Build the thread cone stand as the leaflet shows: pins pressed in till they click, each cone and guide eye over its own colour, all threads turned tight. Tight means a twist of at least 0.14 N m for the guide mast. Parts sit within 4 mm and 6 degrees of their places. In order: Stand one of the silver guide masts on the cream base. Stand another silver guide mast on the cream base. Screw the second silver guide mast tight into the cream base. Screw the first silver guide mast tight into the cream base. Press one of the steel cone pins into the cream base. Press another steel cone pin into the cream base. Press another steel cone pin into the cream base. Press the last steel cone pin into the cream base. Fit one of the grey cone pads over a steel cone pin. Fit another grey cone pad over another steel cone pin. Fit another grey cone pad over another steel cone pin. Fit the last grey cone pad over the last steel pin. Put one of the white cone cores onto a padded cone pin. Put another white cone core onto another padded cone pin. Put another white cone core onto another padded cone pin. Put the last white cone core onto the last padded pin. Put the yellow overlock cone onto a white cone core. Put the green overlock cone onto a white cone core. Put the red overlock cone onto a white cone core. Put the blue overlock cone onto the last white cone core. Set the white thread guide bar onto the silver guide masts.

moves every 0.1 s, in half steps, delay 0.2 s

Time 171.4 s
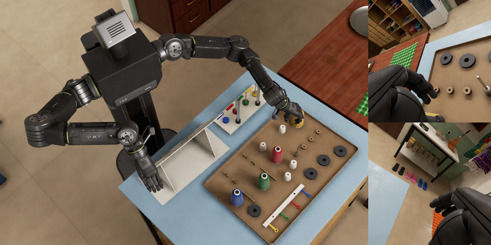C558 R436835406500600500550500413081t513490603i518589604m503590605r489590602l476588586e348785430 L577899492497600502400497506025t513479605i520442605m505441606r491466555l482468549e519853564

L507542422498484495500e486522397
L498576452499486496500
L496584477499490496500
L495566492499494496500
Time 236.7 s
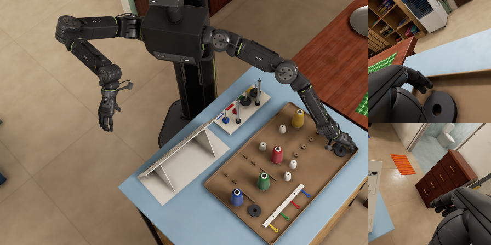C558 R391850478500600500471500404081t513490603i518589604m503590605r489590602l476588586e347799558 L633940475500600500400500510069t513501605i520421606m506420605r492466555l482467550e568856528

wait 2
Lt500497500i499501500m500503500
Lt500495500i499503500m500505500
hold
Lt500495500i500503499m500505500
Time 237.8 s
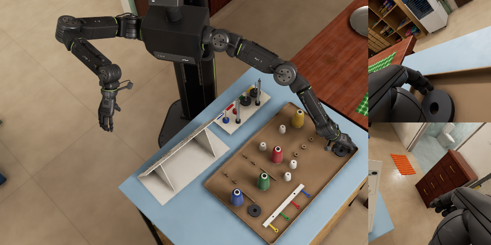C558 R391850478500600500471500404081t513490603i518589604m503590605r489590602l476588586e347799558 L633940475500600500400500510055t513493605i520427605m505423605r492466555l482467550e568856528

Lt500501500i500499500m500505500
Lm500505500
hold
Lm500505500
Lm500505500
hold
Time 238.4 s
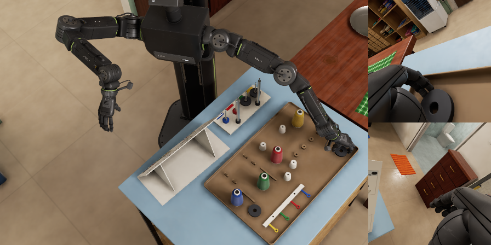C558 R391850478500600500471500404081t513490603i518589604m503590605r489590602l476588586e348799558 L633940475500600500400500510052t513493605i520427605m505430605r492466555l482467550e568856528

Lm500505500
Lt500497500i500501500m500501500
Lt500492500i500504500m500503500r500500499l500500499
Lt500487499i500506500m500505499r500500497l501500498
Li500506500m500506499
Lt500488499i500506500m500508499l501500498
Li499507500m500509499r500500498l501500498
Lt501488499r500500498
Lr500500498l500500498
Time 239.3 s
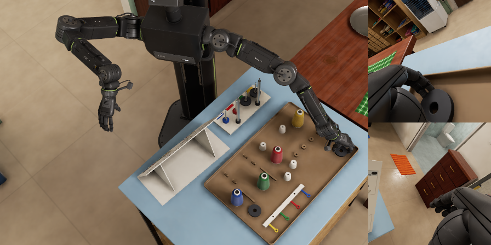C558 R391850478500600500471500404081t513490603i518589604m503590605r489590602l476588586e348799558 L633940475500600500400500509048t513491605i520430606m505431605r492466552l483467547e568856528

hold
Lr500500498l500500498
R499498504
R499490504e501492498 L497490503e498492495
R499478504e501480498 L497478503r500499498l500499499e498480495
R499472502e501472498 L499470502e498474495
R497476503e501478498 L499474504e497480497
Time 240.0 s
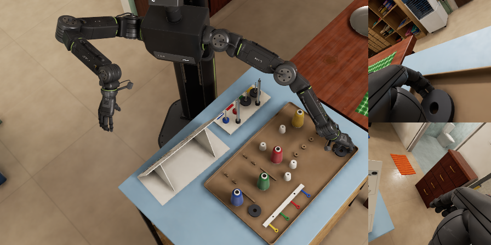C558 R391849478500600500471500404081t513490603i518589604m503590605r489590602l476588586e347798558 L632939475500600500400500510048t513491605i519430606m505432605r492466549l482467544e568855528

hold
hold
R499500502
hold
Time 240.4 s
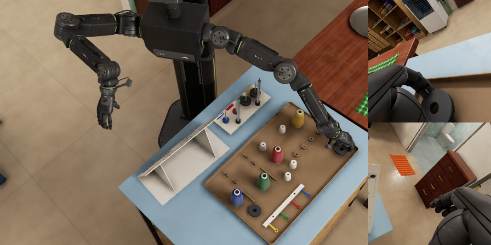C558 R391845478500600500471500404081t513490603i518589604m503590605r489590602l476588586e347795558 L632936475500600500400500510048t513491605i519430606m505432605r492466548l482466544e568852528

hold
L499492504
L497468503
L496440505
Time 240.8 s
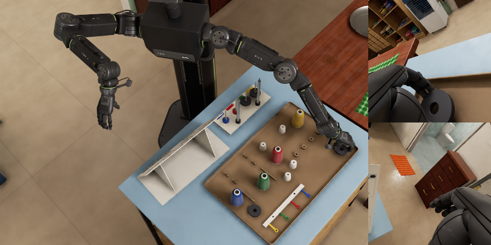C558 R391845478500600500471500404081t513490603i518589604m503590605r489590602l476588586e347795558 L632936475500600500400500510048t513491605i519430606m505432605r492466548l482466544e568852528

L495410502
L497396503
L497402503
L499422504
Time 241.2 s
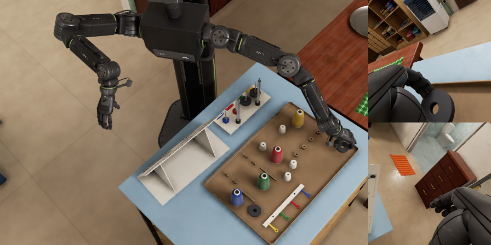C558 R391845478500600500471500404081t513490603i518589604m503590605r489590602l476588586e347795558 L632926476500600500400500509048t513491605i519430606m505432605r492466548l482466544e573842534

L499454504
L499478502
hold
hold
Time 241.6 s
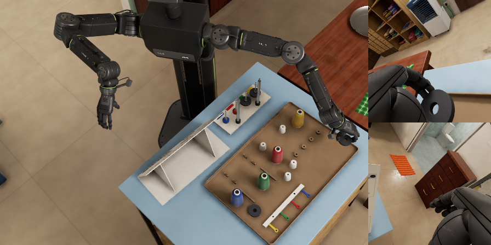C558 R391845478500600500471500404081t513490603i518589604m503590605r489590602l476588586e347795558 L632913476500600500400500509048t513491605i519430606m505432605r492466548l482466544e575837539

hold
hold
B503496505
B508490515
B515482526
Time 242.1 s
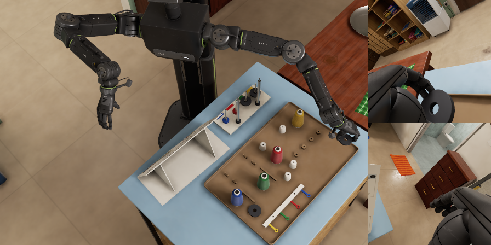C558 R391845478500600500471500404081t513490603i518589604m503590605r489590602l476588586e347795557 L632913476500600500400500509048t513491605i519430606m505432605r492466548l482466544e575837539

B521475535
B526468544
B531463553
B536458560
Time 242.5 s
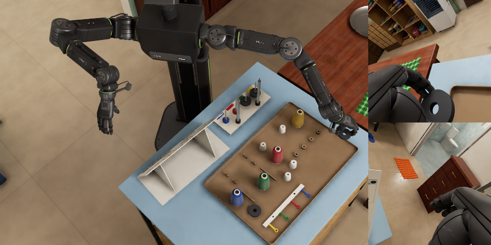C558 R391845468500600500480500402081t513490603i518589604m503590605r489590602l476588586e339795541 L632913487500600500400500501048t513491605i519430606m505432605r492466548l482466544e568837546

Lt499487499i500505500r500499499l500499499 B540454566
B542451571
B545450574
B546449576
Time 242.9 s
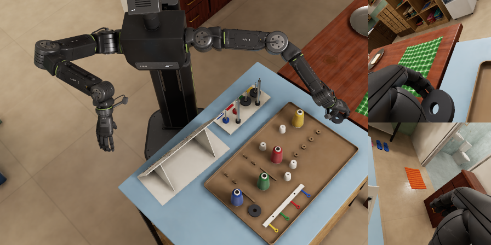C558 R394845447500600500498500400081t513490603i518589604m503590605r489590602l476588586e329795508 L627913511500600500402500482048t513491605i520430606m505432605r492465548l482465543e553837557

B546448576
B545449575
B543451572
Lt502487498r499499500 B541454567
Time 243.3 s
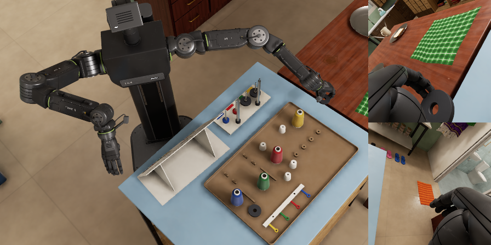C558 R403845423500600500521500402081t513490603i518589604m503590605r489590602l476588586e327795468 L616913537500600500408500460048t512491605i520430606m506432605r492465547l482465543e533837566

B537457562
B532462555
B527467547
B522474537
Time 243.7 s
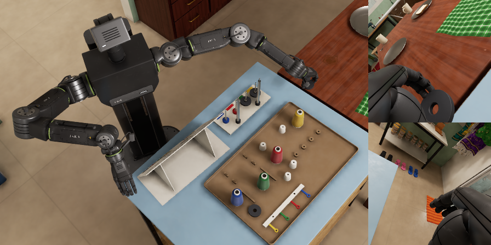C558 R415846404500600500540500408081t513490603i518589604m503590605r489590602l476588586e331795434 L601913558500600500418500443048t513491604i520430606m506432605r491464547l482465543e515837570

B516480528
B510488517
B504495507
hold
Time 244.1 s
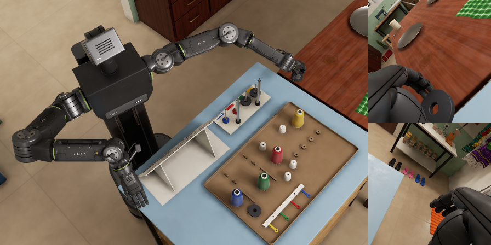C558 R422846395500600500548500413081t513490603i518589604m503590605r489590602l476588586e335795421 L592913567500600500424500435048t513491604i520430606m506432605r491464547l482465543e508837571

hold
hold
hold
hold
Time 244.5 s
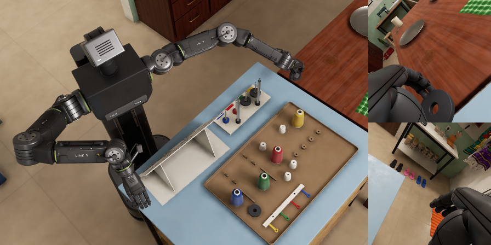C558 R424845395500600500550500413081t513490603i518589604m503590605r489590602l476588586e335795419 L592913569500600500424500434048t513491604i520430606m506432605r491464547l482465543e507837571

hold
R497498503
hold
hold
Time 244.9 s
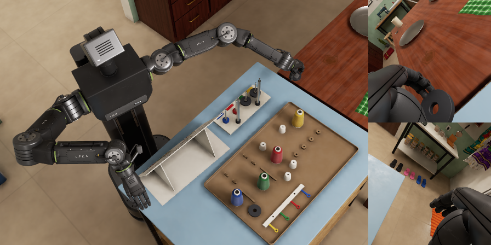C558 R423845395500600500549500413081t513490603i518589604m503590605r489590602l476588586e335795419 L591913568500600500424500434048t513491604i520430606m506432605r491464547l482465543e507837571

hold
hold
L491472501500506500500
L480450503500514500500
L451434506500526500500
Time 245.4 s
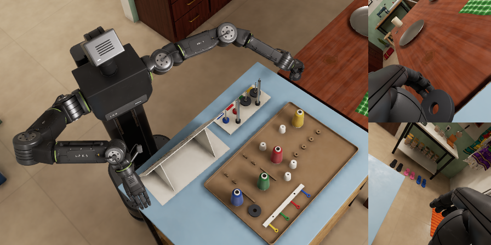C558 R423845395500600500550500413081t513490603i518589604m503590605r489590602l476588586e335795419 L591913568500600500424500434048t513491604i520430606m506432605r491464547l482465543e507837571

L421436507500534500500
L401446509498540499500t500487499i500506499
L393458508498542499500
L393468508499544502500
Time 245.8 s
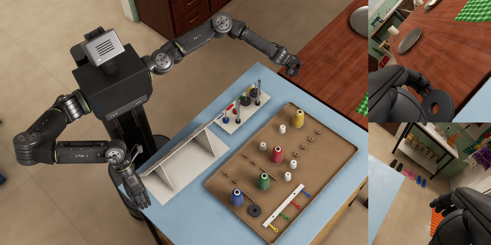C558 R424845395500600500550500413081t513490603i518589604m503590605r489590602l476588586e335795419 L583903569501600501415501447048t513491604i520430606m506432605r491464547l482465543e497825585

L395474507499544504500
L398476505499544504500e419452552
L401476504499544502500
L400476500499544502500
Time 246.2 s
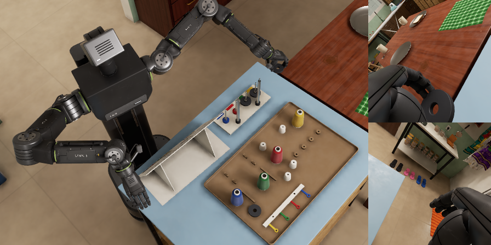C558 R423845395500600500550500413081t513490603i518589604m503590605r489590602l476588586e335795419 L565898570501600501404501471048t513492604i520431605m506432605r491464547l482465543e483815595

L402478494497544501500
L405480487497544501500
L408482479499544502500
L411484470499544502500
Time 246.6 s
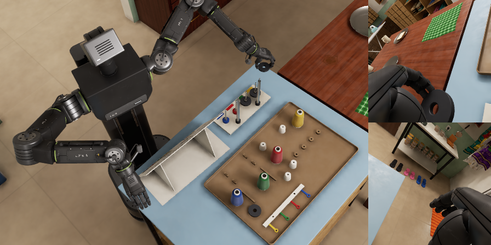C558 R423845395500600500550500413081t513490603i518589604m503590605r489590602l476588586e336795419 L549894570501600500400501496048t513492604i520431605m506432605r491464547l482465543e469808601

L414486460499544502500
L420490450499544502500
L425494438499546502500
L433498427499546502500
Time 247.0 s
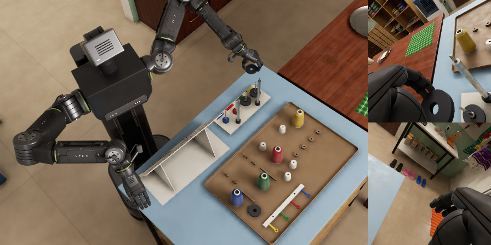C558 R423845395500600500550500413081t513490603i518589604m503590605r489590602l476588586e336795419 L534891564501600501403501522048t513492604i520431605m506432605r491464547l482465543e461801602

L441502417497544501500
L445512412497544501500
L449526411497544501500
L455550424499542502500
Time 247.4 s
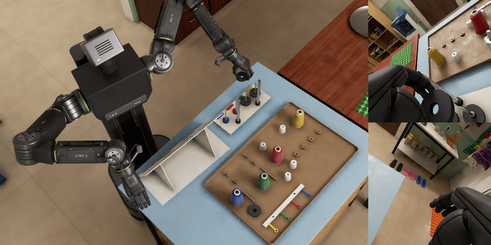C558 R423845395500600500550500413081t513490603i518589604m503590605r489590602l476588586e336795419 L523891551501600500412501547048t513492604i520431605m506432605r491464547l482465543e461800601

L464568440500538500500
L476572461500532500500
L486562480500524500500
L492538493500514500500
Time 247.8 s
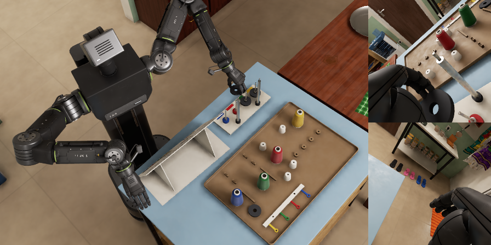C558 R423845395500600500550500413081t513490603i518589604m503590605r489590602l476588586e336795419 L516900538500600500426500567048t513492604i520431605m506432605r491464547l482465543e469810602

hold
hold
hold
hold
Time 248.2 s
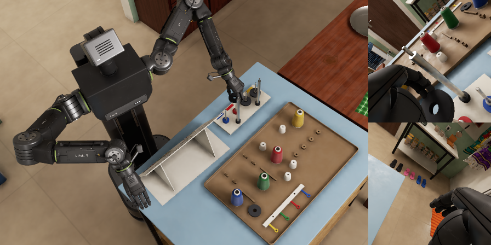C558 R424845395500600500550500413081t513490603i518589604m503590605r489590602l476588586e336795419 L515907537500600500432500573048t513492604i520431605m506432605r491464547l482465543e472814602

L505500504
L510502508t502486499i499505500m499507498
L510506508
L504512506
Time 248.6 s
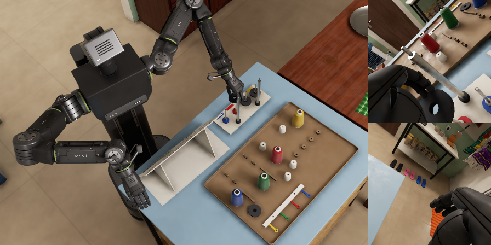C558 R423845395500600500550500413081t513490603i518589604m503590605r489590602l476588586e336795419 L516907537500600500432500573048t513492604i520431605m506432605r491464547l482465543e472813602

L499530504
L497550501t500487499
L498572499
L498586499
